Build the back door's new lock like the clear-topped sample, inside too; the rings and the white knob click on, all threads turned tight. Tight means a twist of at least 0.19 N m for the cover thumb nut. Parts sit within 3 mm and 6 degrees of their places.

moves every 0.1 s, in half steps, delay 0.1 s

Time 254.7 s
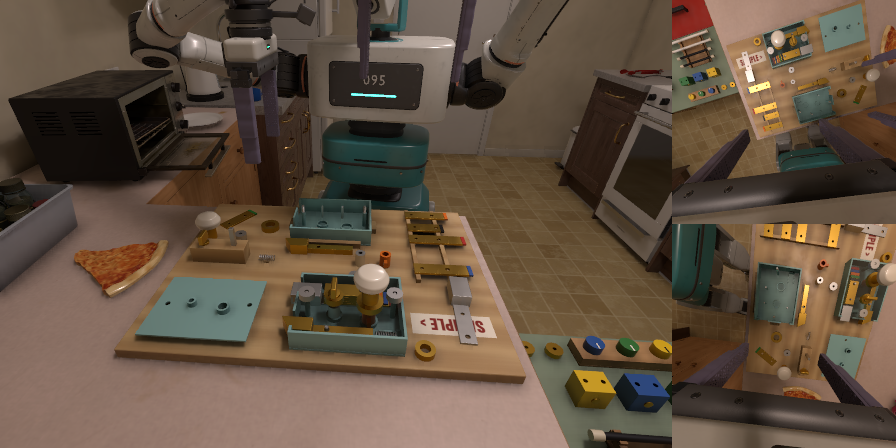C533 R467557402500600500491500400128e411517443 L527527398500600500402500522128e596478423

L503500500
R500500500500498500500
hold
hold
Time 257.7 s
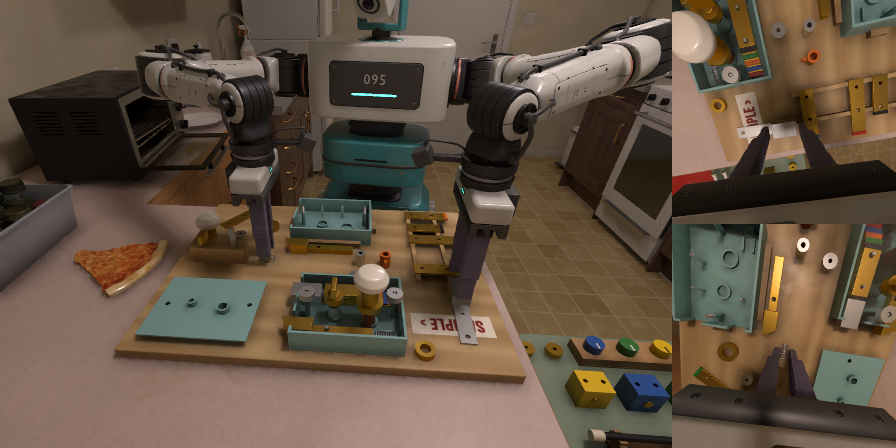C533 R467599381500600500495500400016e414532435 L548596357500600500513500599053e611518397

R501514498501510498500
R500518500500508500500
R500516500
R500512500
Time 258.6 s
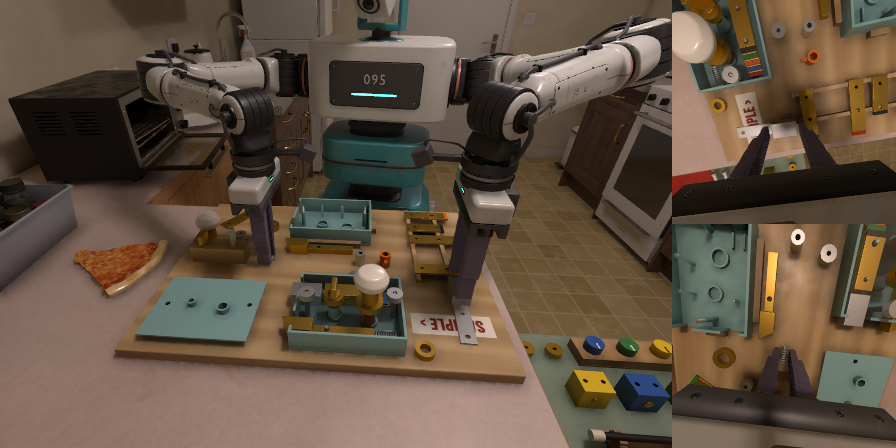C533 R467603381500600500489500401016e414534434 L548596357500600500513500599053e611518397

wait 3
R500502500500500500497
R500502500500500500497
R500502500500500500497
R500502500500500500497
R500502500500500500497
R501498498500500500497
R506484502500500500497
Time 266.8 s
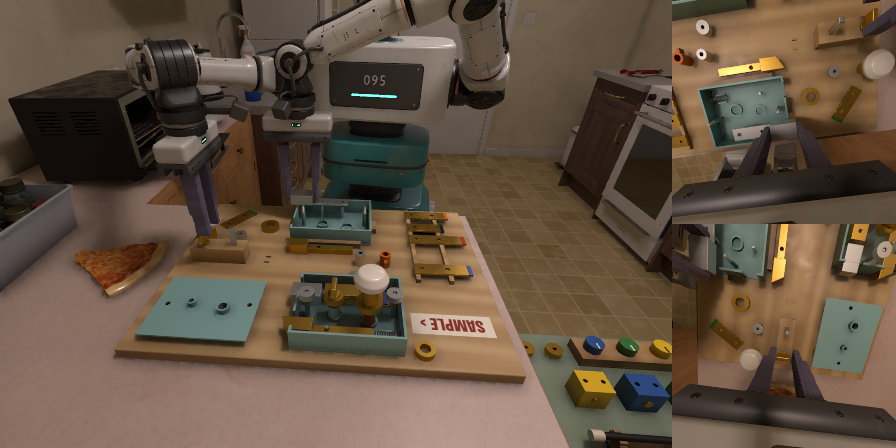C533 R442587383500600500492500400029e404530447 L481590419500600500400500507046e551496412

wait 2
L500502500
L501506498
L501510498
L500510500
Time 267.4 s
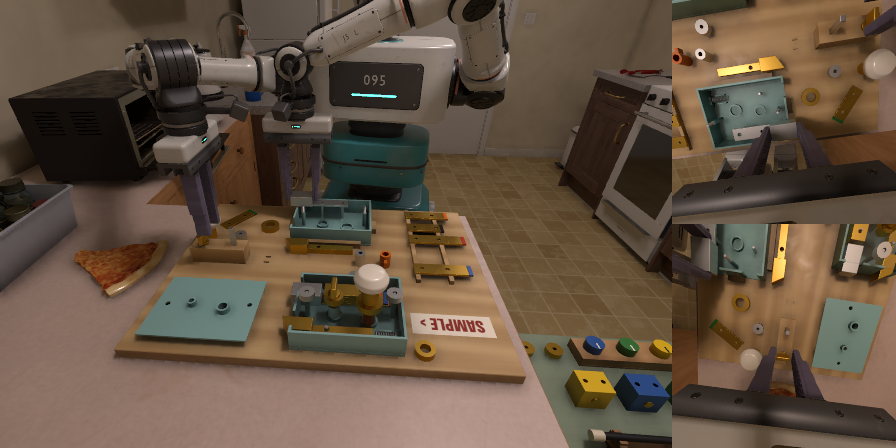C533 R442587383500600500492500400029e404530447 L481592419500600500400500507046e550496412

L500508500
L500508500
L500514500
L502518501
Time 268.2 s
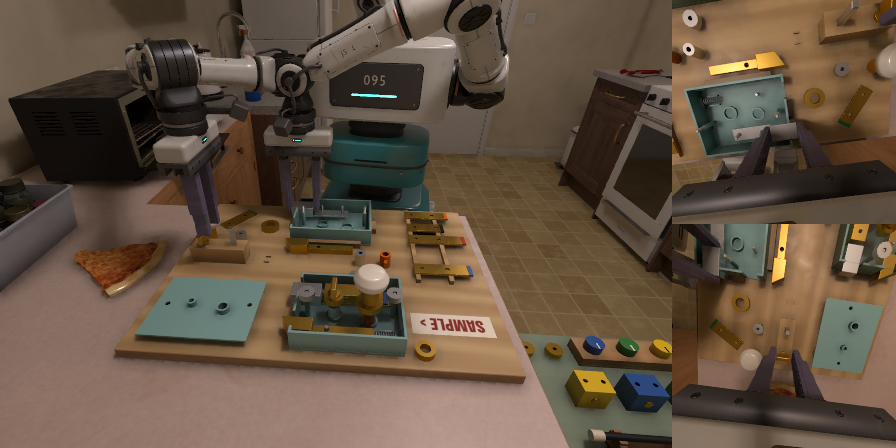C533 R442587383500600500492500400029e404530447 L481598419500600500400500507046e549499411

L500506500
hold
hold
L500500500500500500510
L500500500500500500505
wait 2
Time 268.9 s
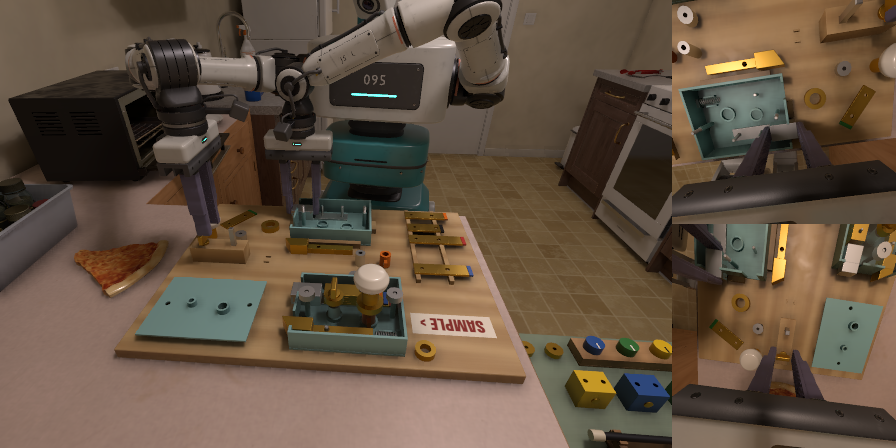C533 R442587383500600500492500400029e404530447 L481600419500600500400500507046e549502409

hold
hold
hold
hold
L500486500
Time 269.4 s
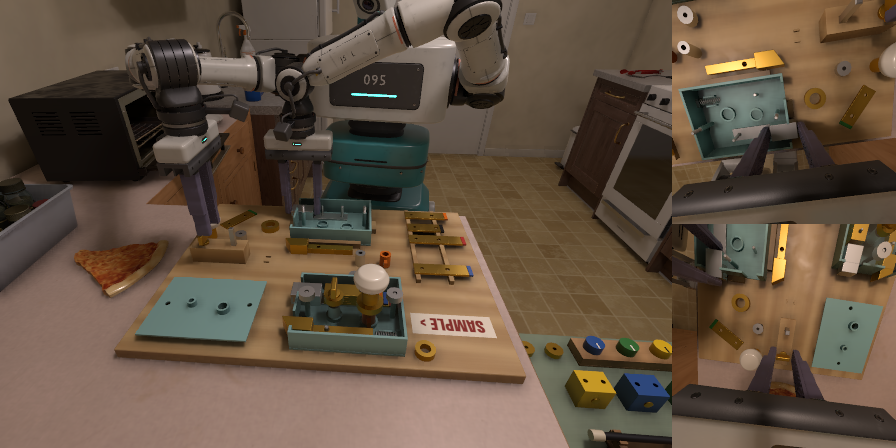C533 R442587383500600500492500400029e404530447 L481600419500600500400500507051e549502409

L504468498500502500500
L516448493500512500500
R506500499 L533436488500524500500
R524496499 L557444477500540500500e568478483
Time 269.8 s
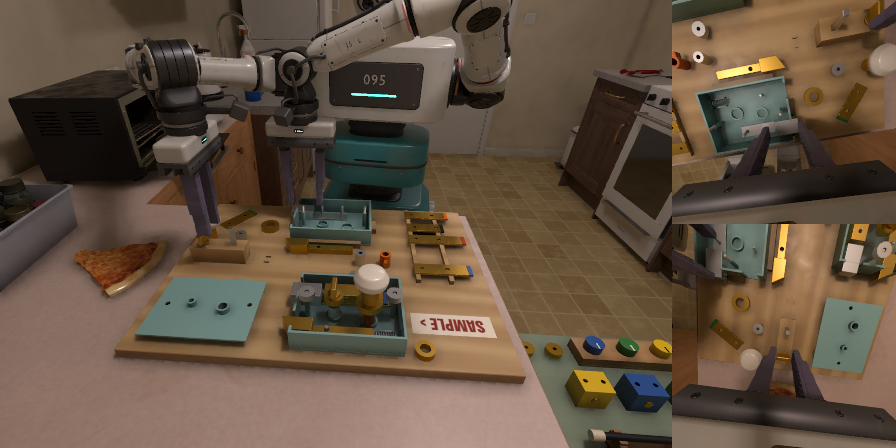C533 R442587383500600500492500400029e404530447 L483591418500600500401500513051e552499409

R548492495 L578464471501554498481e584488476
R576496493 L588482466501560498500
R599502493e542488455 L590496466501562498500
R609506494e553486448 L590506466500564500500
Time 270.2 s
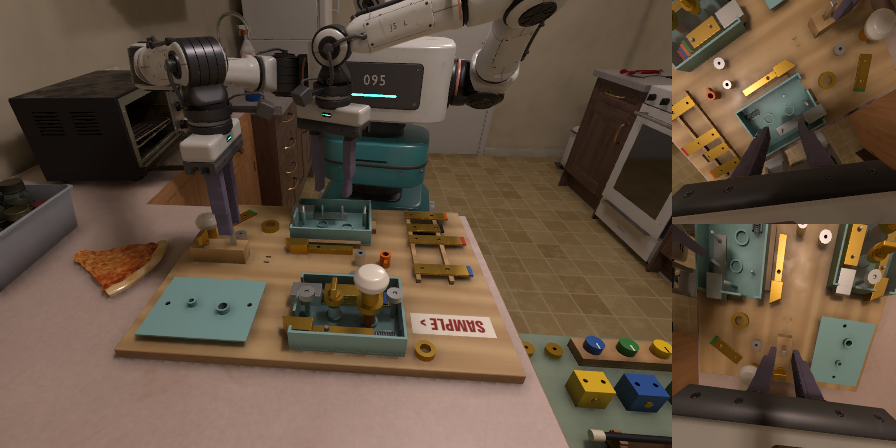C533 R455587382500600500492500400029e408529442 L500584411500600500414500551051e570497404

R607508492 L590510466498564499500
R607512492 L588514466498562499500
R606514491 L588520466501562498500e589530493
R606514491 L588524466501562498500
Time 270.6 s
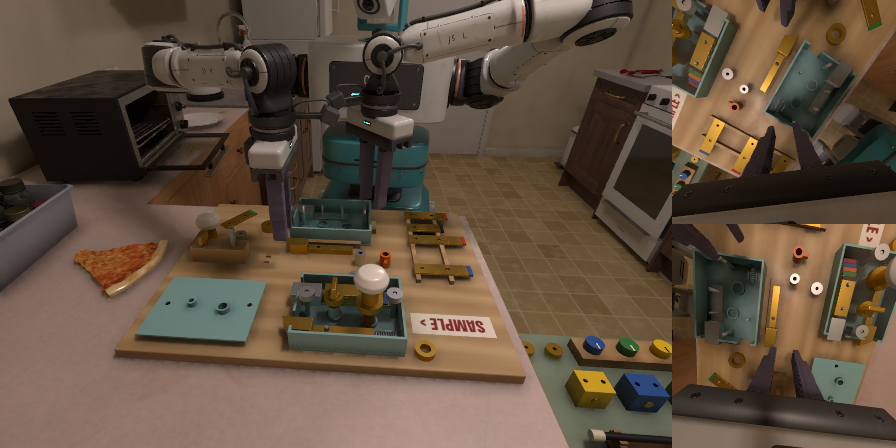C533 R478589380500600500492500400029e420528431 L519587404499600500447500585032e591503398

R606516494e573500459 L588528466498560499500
R603518494e579500461 L586534467498560499500
R594520492e576504467 L579536470498556499500
R573520493 L559534479500542497500
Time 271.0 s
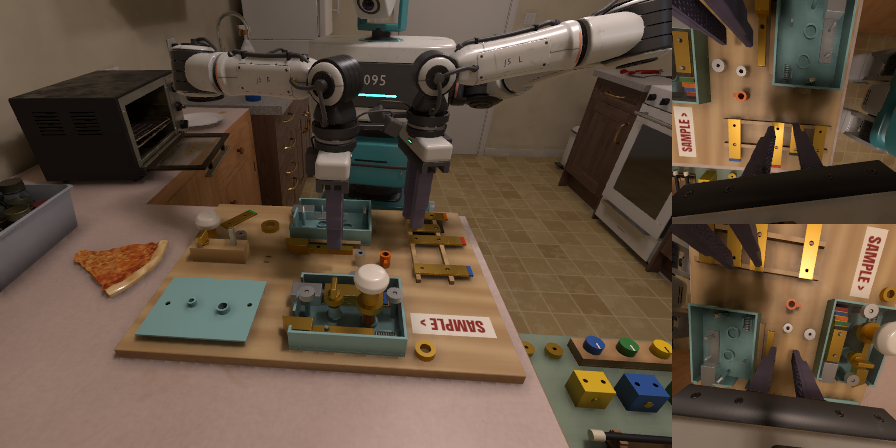C533 R501592379500600500492500400029e437528421 L538593396499600500490500600032e610511399

R548518495 L537530486501528498500
R521512499 L516518493500514500500
R507504501
hold
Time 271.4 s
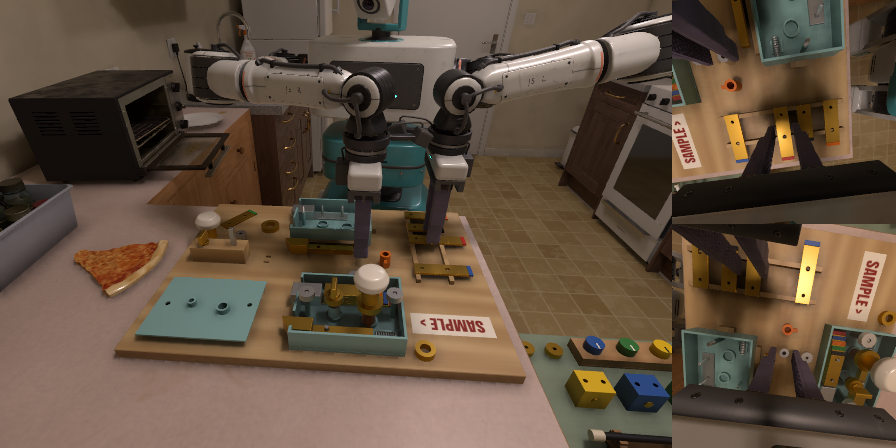C533 R510596378500600500492500400029e446530417 L546599394499600501508499600032e619517401

hold
R498506499
R498514499
R498518499
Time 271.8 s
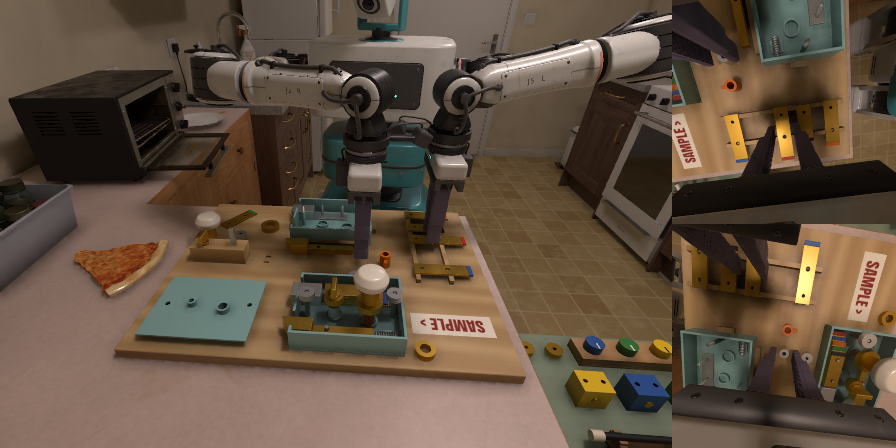C533 R510597378500600500492500400029e446530417 L545599394500600500508500600032e619517401

R500516500
R500514500
R500510500
R500506500
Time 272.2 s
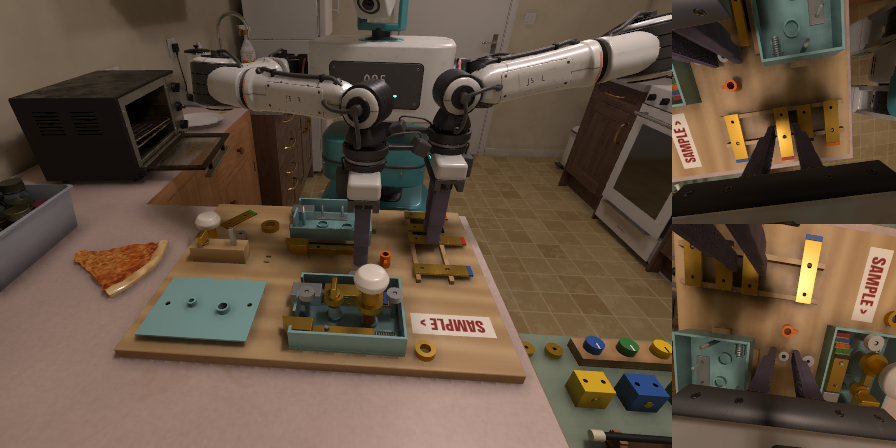C533 R510600378500600500492500400029e446532417 L545599394500600500508500600032e619517401

hold
hold
R500498500500500500481
hold
R500500500
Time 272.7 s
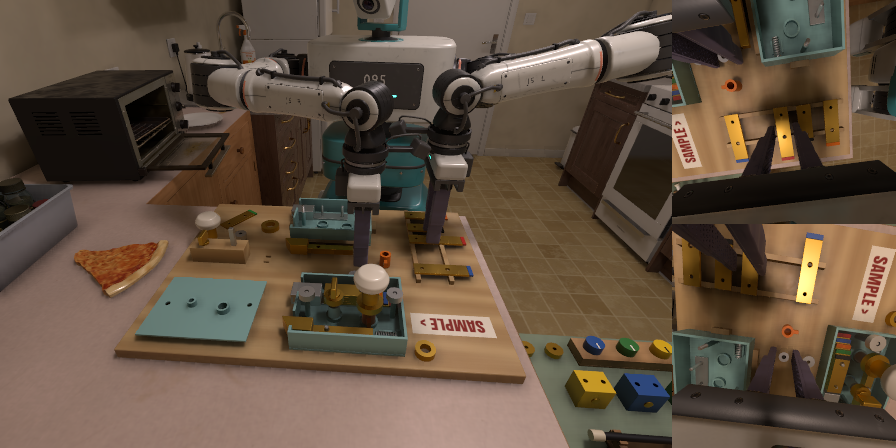C533 R510600378500600500492500400029e446532417 L545599394500600500508500600032e619517401

hold
hold
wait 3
R497482503
R495462509
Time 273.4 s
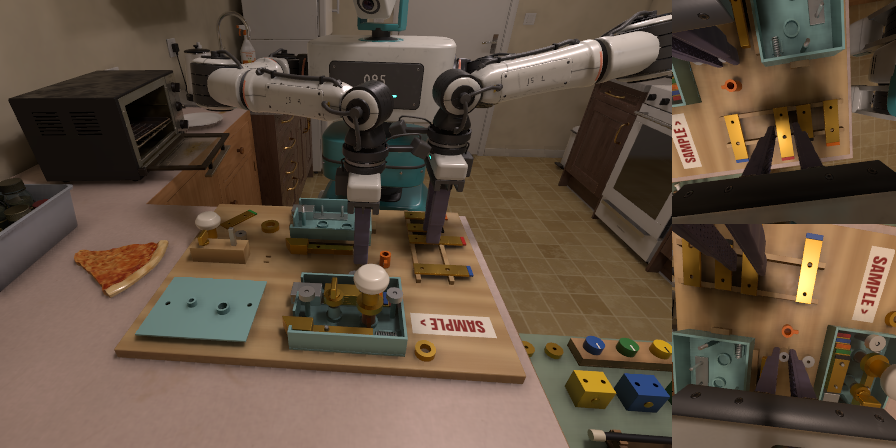C533 R510600378500600500492500400017e446532417 L545599394500600500508500600032e619517401

R487446525
R474444544e461466519
R462458562e446472525
R457476571e440484529
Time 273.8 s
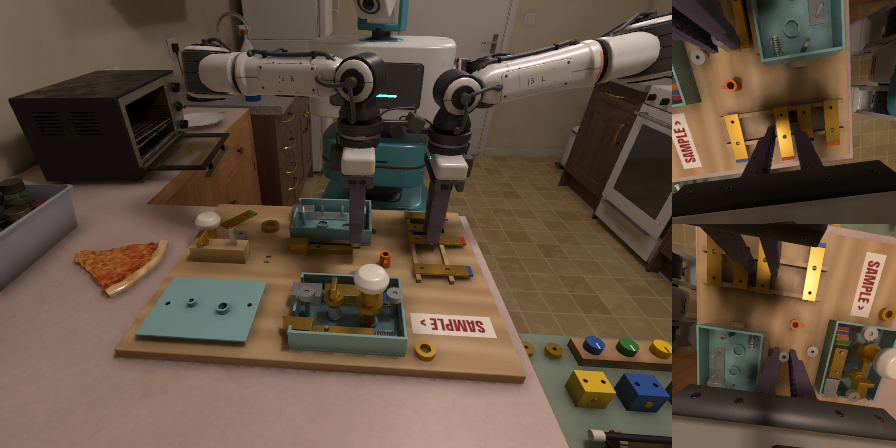C533 R507590383500600499492499400017e441527420 L545599394500600501508500600032e619517401

R456494575e439494530
R456510575e441502531
R459526572
R462538565
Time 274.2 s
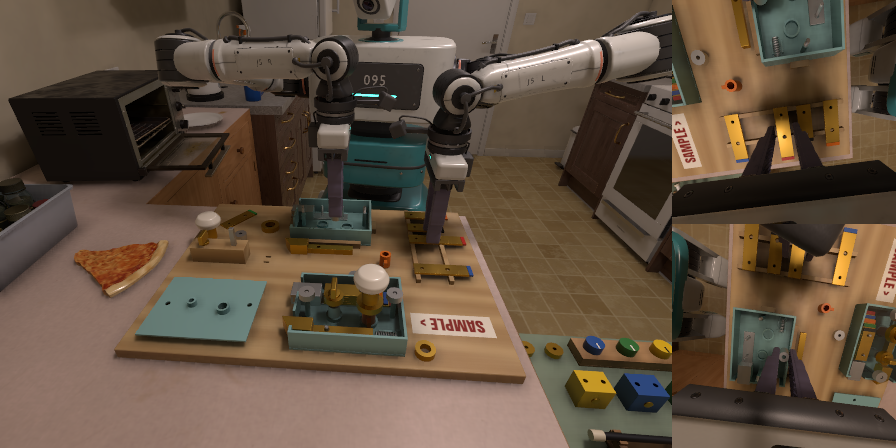C533 R498588399500600499492499400017e427525426 L545599394500600500508500600032e619517401

R476538545
R487530523502502501500
R496518507
hold
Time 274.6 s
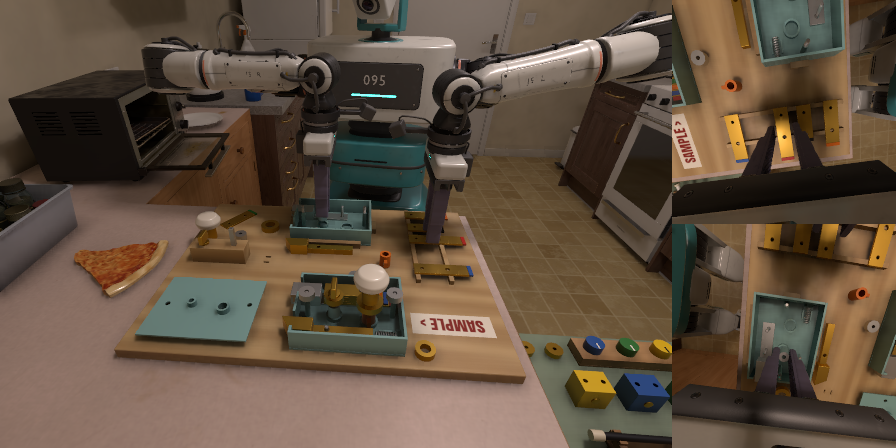C533 R492595409500600500492500400017e420529431 L545599394500600500508500600032e619517401

hold
hold
R500504500
R500508500
R500508500
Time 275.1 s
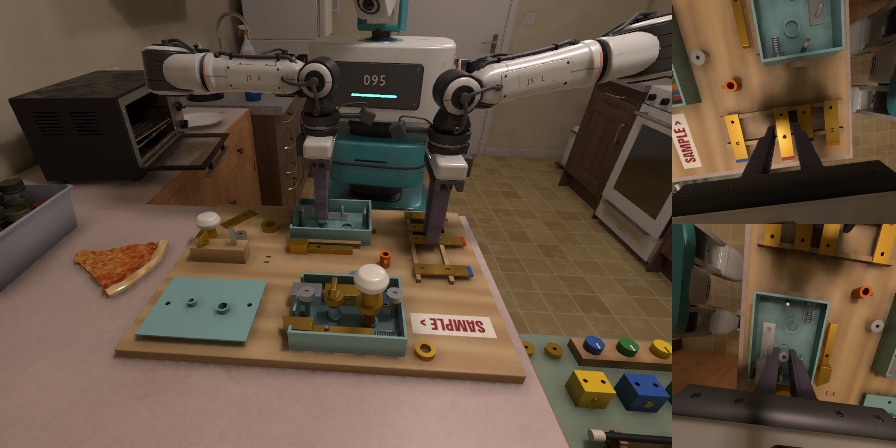C533 R492596409500600500492500400017e420529430 L545599394500600500508500600032e619517401

R500504500
R500504500
R500504500
R500506500
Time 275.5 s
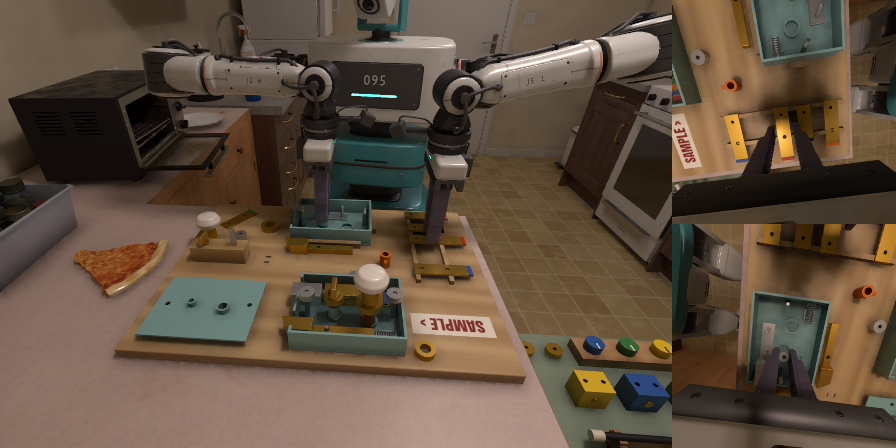C533 R492598409500600500492500400017e420530430 L545599394500600500508500600032e619517401

R500506500
R500504500
R500502500
hold
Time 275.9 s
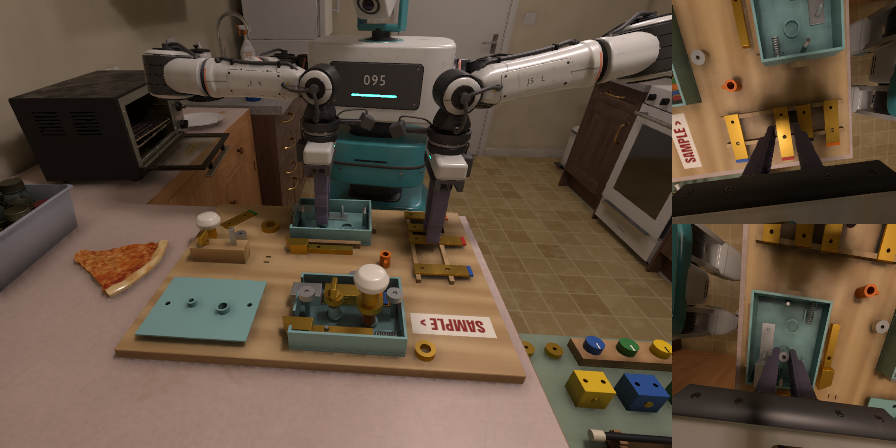C533 R492599409500600500492500400017e420531430 L545599394500600500508500600032e619517401

hold
R500500500500500497510 L500508500
R500500500500500497506 L501516498
R500500500500500500500 L501514498
L500506497498498499500
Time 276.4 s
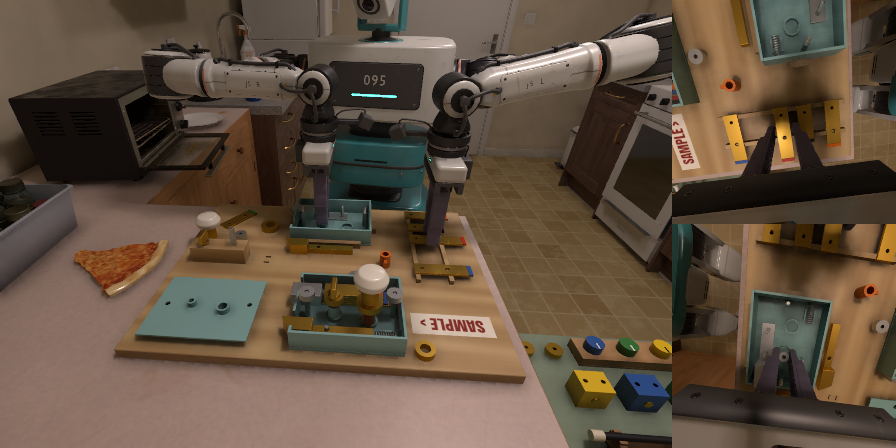C533 R492599409501600500492500400017e419531431 L545600394500600501508500600032e619518400

hold
L500500500500500500500
hold
L500500500500500500485
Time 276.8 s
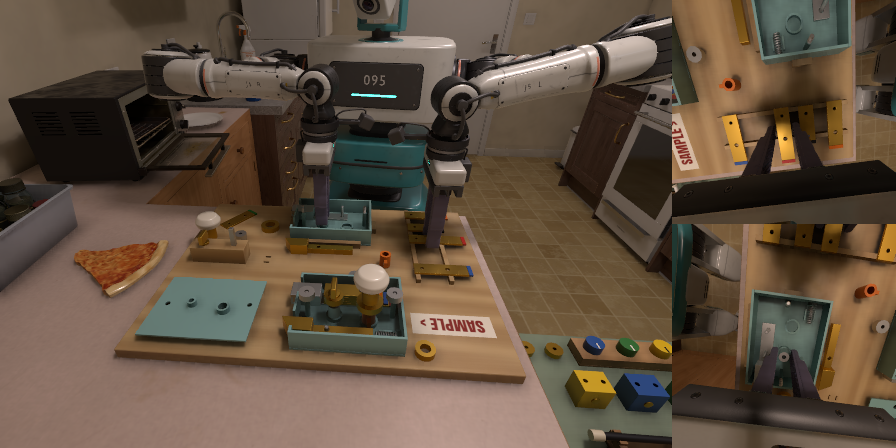C533 R492599409501600500492500400023e419531430 L546601393500600500507500600032e619518400

hold
hold
hold
hold
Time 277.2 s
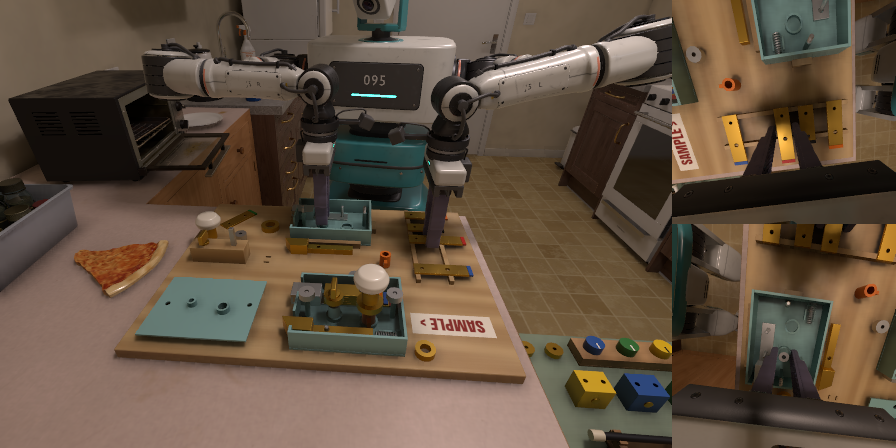C533 R492599409501600500492500400023e419531430 L546601393500600500507500600025e619518400

hold
hold
L500500500500500500490
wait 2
R500486500
R497468497500496500500 L499498502
R486452486500476500500 L493484505
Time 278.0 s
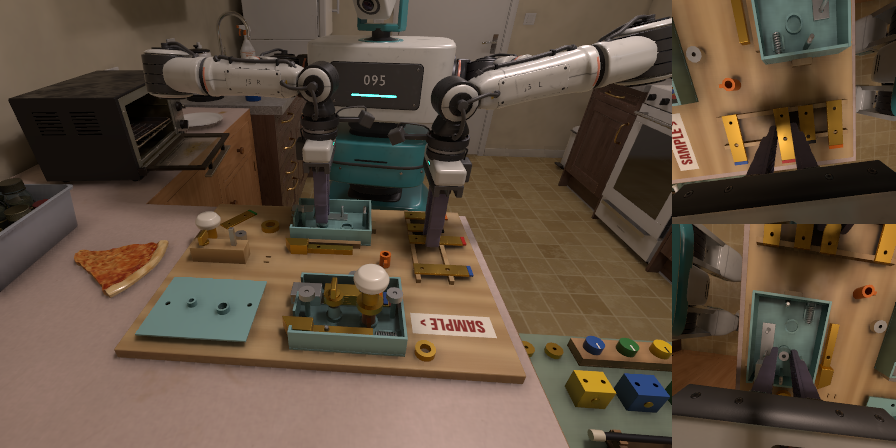C533 R492597409501600500492500400023e419530431 L546601393500600500507500600025e619518400

R473444473500454500500 L482466509
R462456461500436500500e490486512 L458456520
R456474453500426500508 L435454532
R451488449500420500500 L420460540e423460486
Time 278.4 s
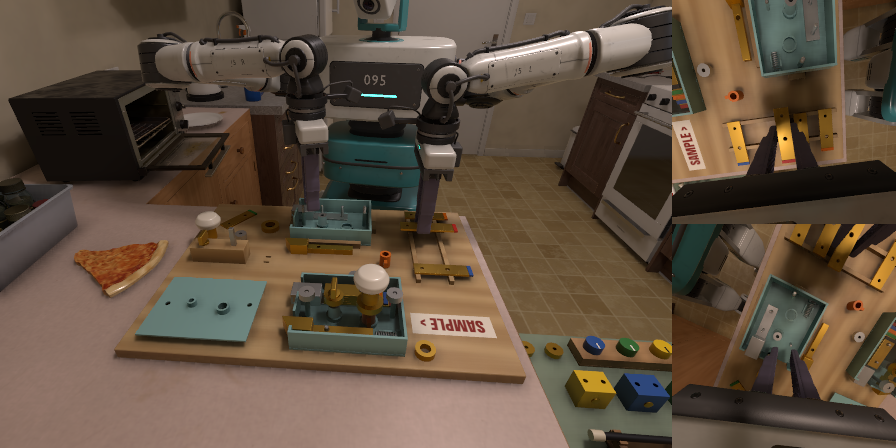C533 R486587402501600500529500404023e417527433 L539594397500600500507500600025e615515399

R451496449499418502500 L416468542e418464490
R453504451499418502500 L416474542e415472493
R453508451499418502500 L415480544e413480496
R453512451500418500500 L412488544e410484499
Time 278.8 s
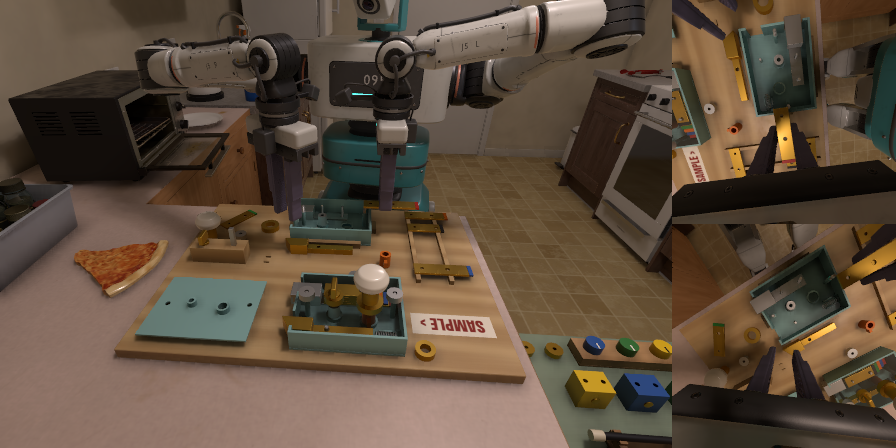C533 R475586391500600501579500438031e415530434 L521587406501600500507500600025e596507397

R454516452498422499500 L413498543e409490503
R462520461497436500500 L420514540e414500504
R473520473499454502500 L430528535e422510503
R489512485499474502500 L455532523e450514501
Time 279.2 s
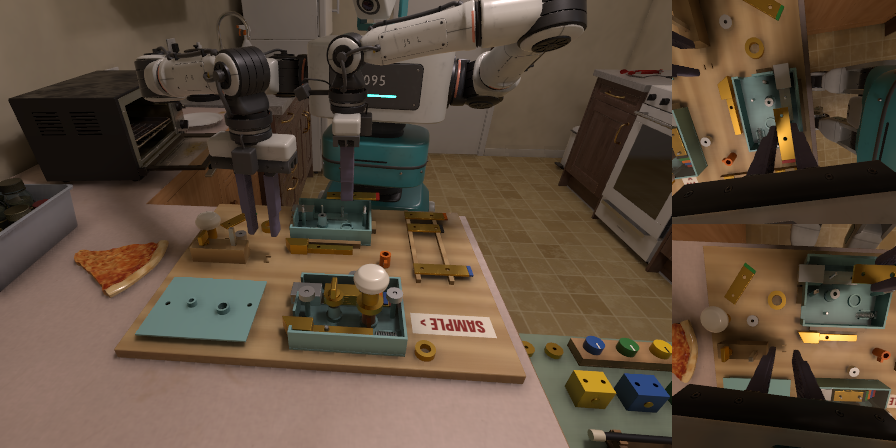C533 R466590382500600501599500486031e414533435 L503588415501600500507500600025e576505397

L480530509e478512498
L496518502
R500500500
hold
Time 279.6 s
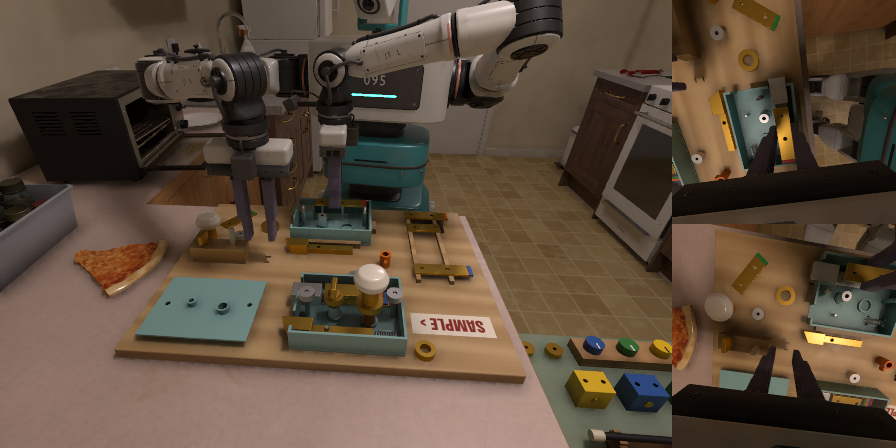C533 R465591381500600500600500493031e414534435 L498594417500600500507500600025e568508397

hold
L498504499
L498508499
L500510500
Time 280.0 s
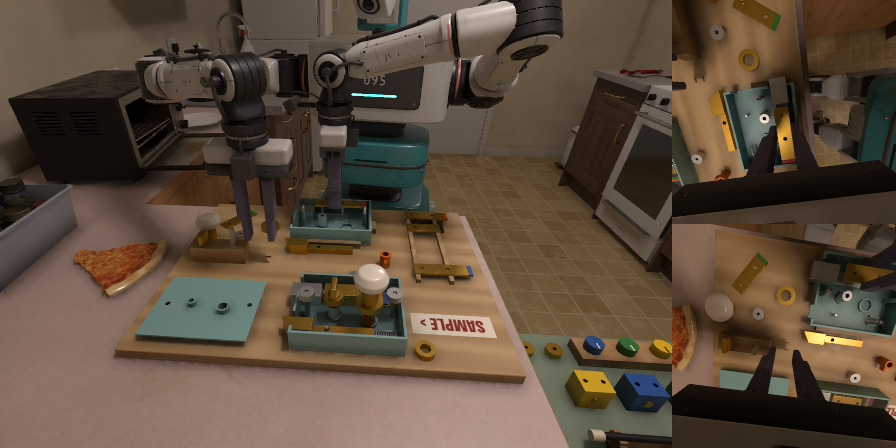C533 R465591381500600500600500493031e414534435 L498594417500600500507500600025e568508397

L500512500
L500514500
L500516500
L500516500
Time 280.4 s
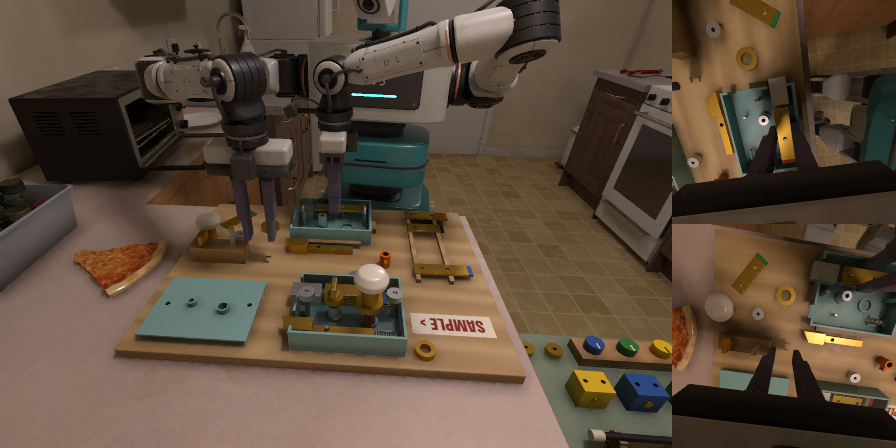C533 R465591381500600500600500493031e414534435 L498597417500600500507500600025e568509397

L500516500
L500516500
L500514500
L500508500
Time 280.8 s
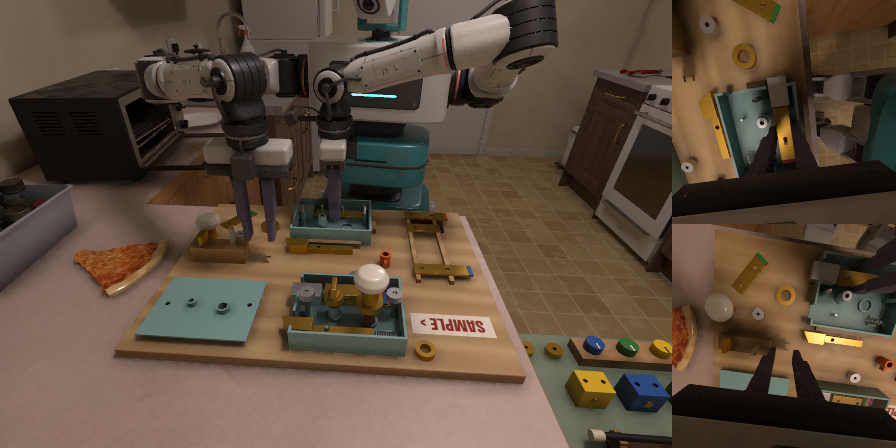C533 R465591381500600500600500493031e414534435 L498601417500600500507500600025e567511396

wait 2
L500500500500500500510
L500500500500500500504
L500498500
L500486503
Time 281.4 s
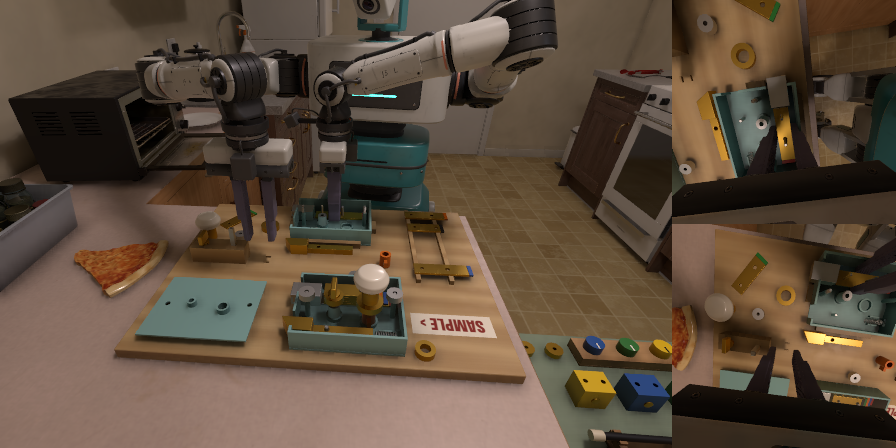C533 R465591381500600500600500493031e414534435 L498601417500600500507500600025e567511396

L501468506
L500438503e511468512
L505424497e520464514
L533442475e547478503
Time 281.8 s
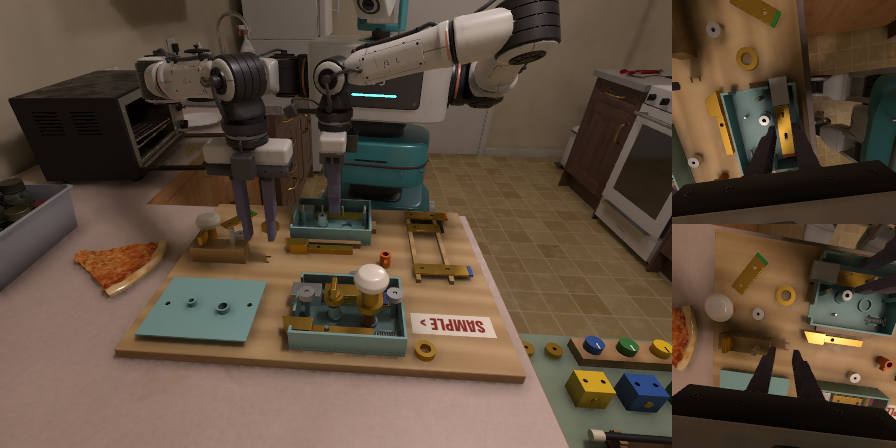C533 R465591381500600500600500493031e414534435 L498594417500600500507500600029e568508397

R503500500 L564472454e576496493
R514494499 L580490441e589506490
R530490499 L582498441500500500508e590510494
R555492496 L581500442e587514499
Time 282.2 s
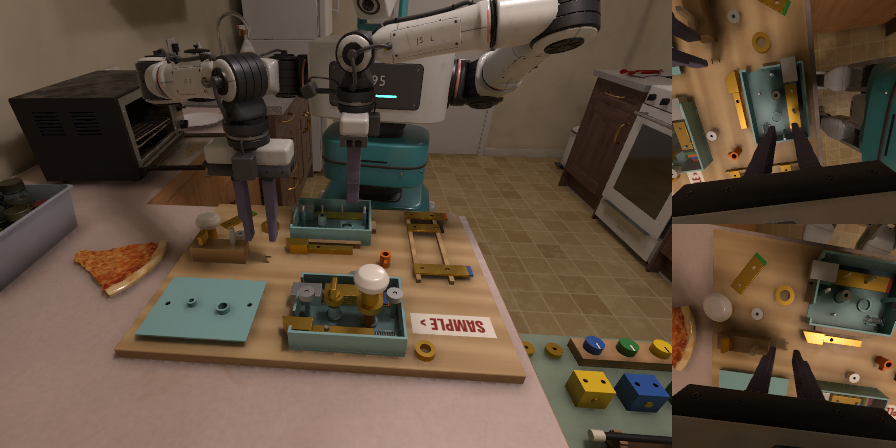C533 R466591381500600500600500493031e414534434 L510586408500600500507500600029e583506397

R578496494 L581502442e583516503
R589500493 L581504440e579518508
R589502493 L582504441e576520511
R588504494 L580504441e573520516
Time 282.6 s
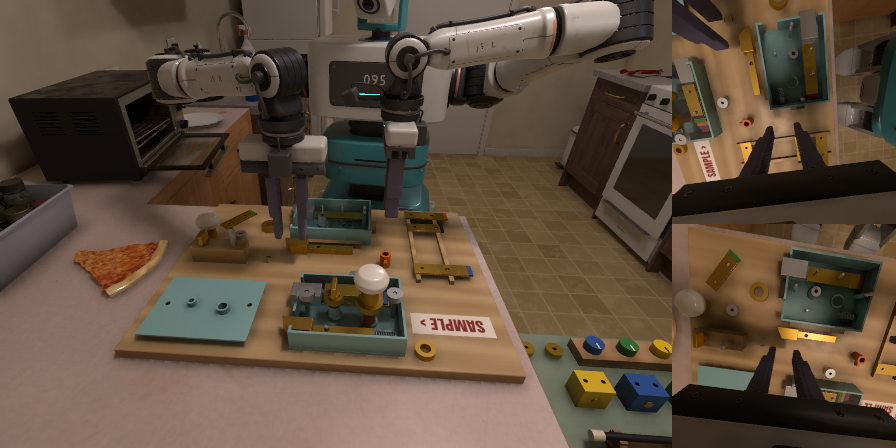C533 R481590380500600500600500493031e424532427 L527586396499600500507500600037e602509397

R588506494 L580506441e567520519
R588508494 L581506440e563522521
R589510493 L581506440e558522521
R588512494 L581510442e550522521
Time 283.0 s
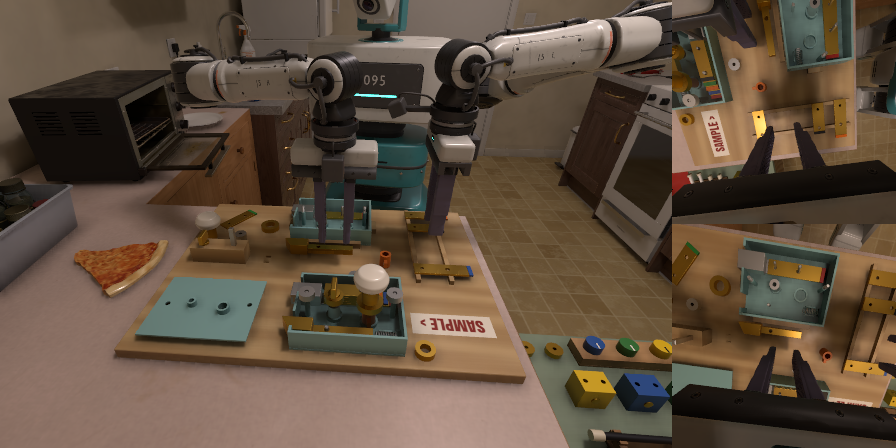C533 R501591379500600500600500493031e439532419 L545588383499600500507500600037e618514401

R583514493 L577512444498502499500
R566516495 L560514456
R547518497 L540514471
R523512498 L517508486
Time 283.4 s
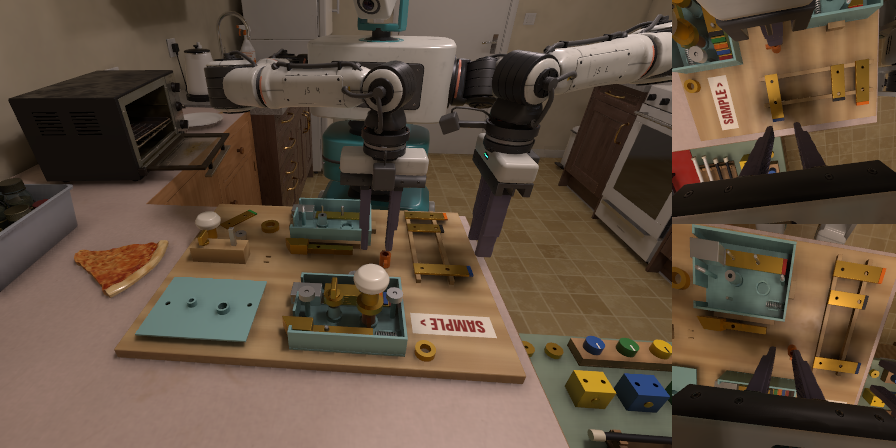C533 R517594377499600500600501493031e454533415 L560590372500600500508500600037e628519405

R506504499
hold
hold
R500506500 L500500500
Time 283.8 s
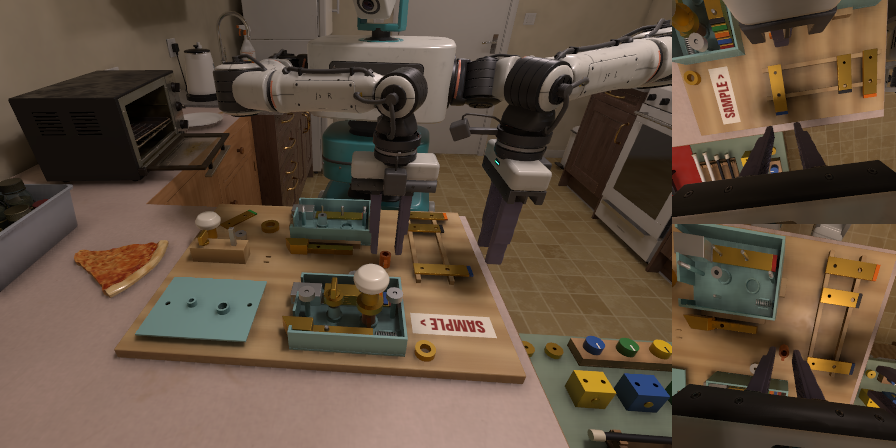C533 R521596377500600500600500493031e457534415 L563591369500600500508500600037e629520406

R500514500500502500500
R500518500
R500518500
R500514500
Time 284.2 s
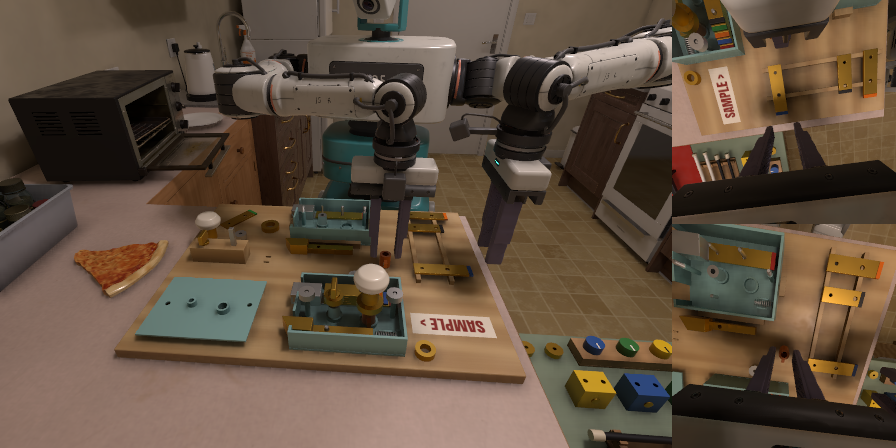C533 R521598377500600500600500492031e456536415 L563591369500600500508500600037e629520406

R500510500
hold
hold
R498500499500500500481
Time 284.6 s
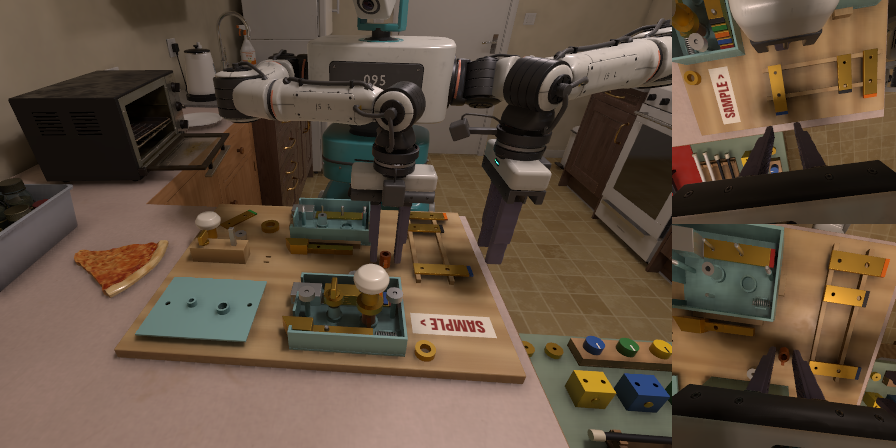C533 R521600377500600500600500492031e456537415 L563591369500600500508500600037e629520406

hold
hold
hold
hold
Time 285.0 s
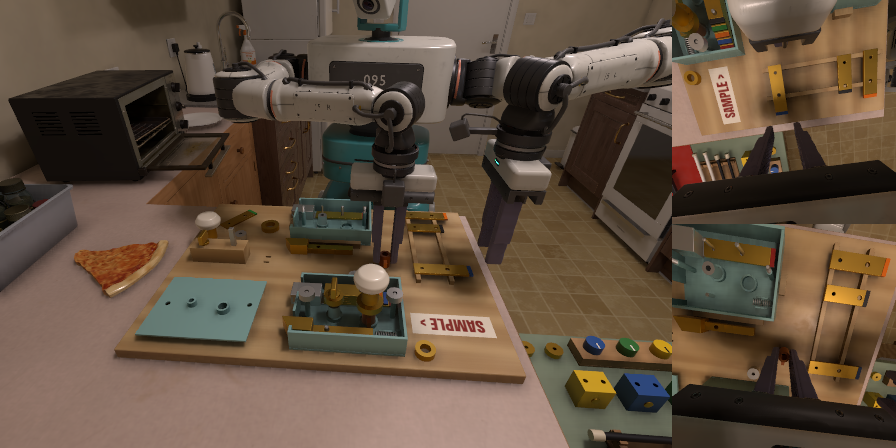C533 R521600377500600500600500492019e456537415 L563591369500600500508500600037e629520406

hold
hold
R500500500500500500490
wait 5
R500480503
R495460509e492474504
R485448524e476468507
R476448542e460470511
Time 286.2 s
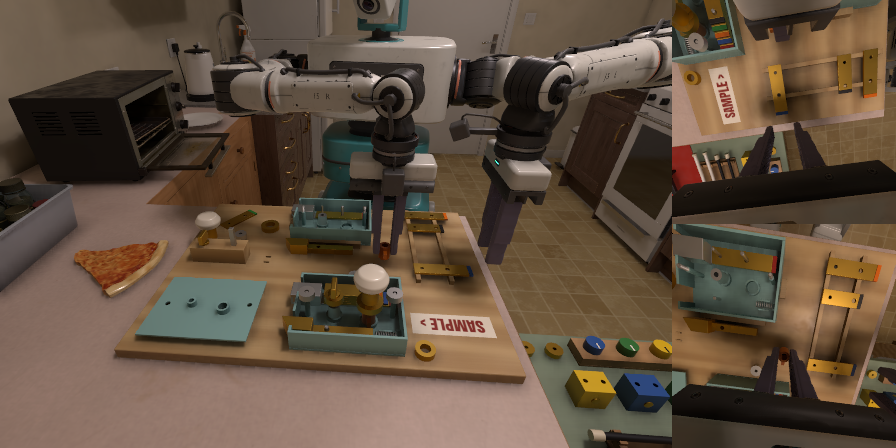C533 R520595378500600500600500492019e456534415 L563591369500600500508500600037e629520406

R469460557
R464478566
R460496571
R458508569
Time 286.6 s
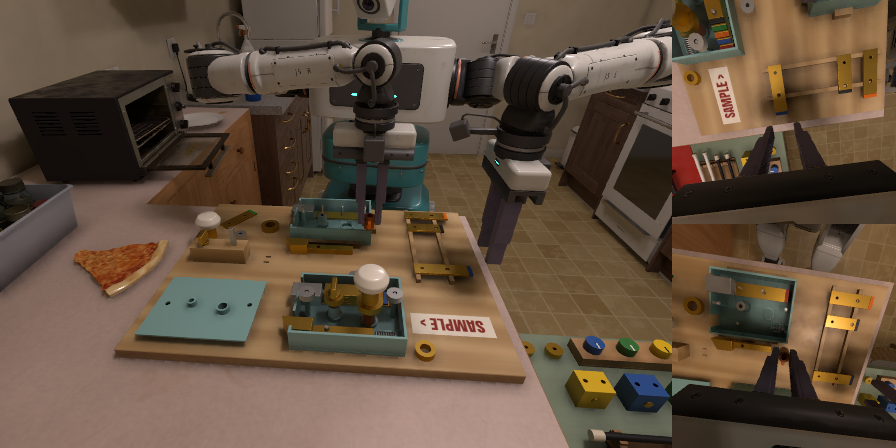C533 R513588391500600499600500492019e445530418 L563591369500600500508500600037e629520406

R463524568
R466536560503498500500
R477538541
R489532520
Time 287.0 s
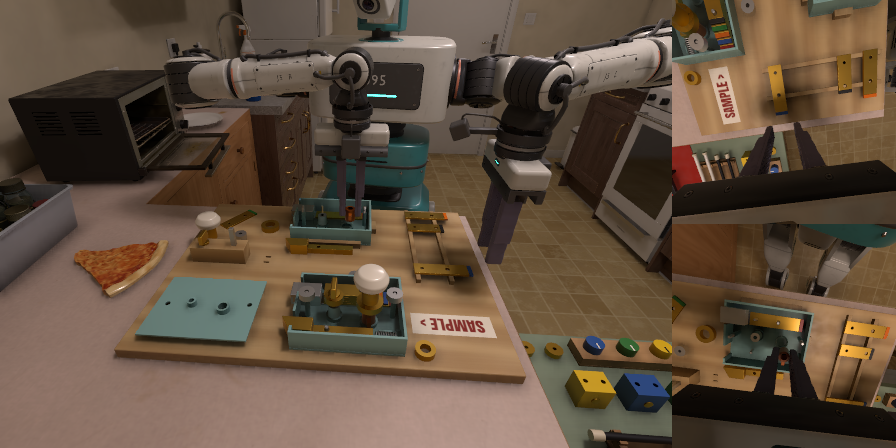C533 R505593405500600500600500493019e433533422 L563591369500600500508500600037e629520406

R496520507
hold
hold
hold
R500504500
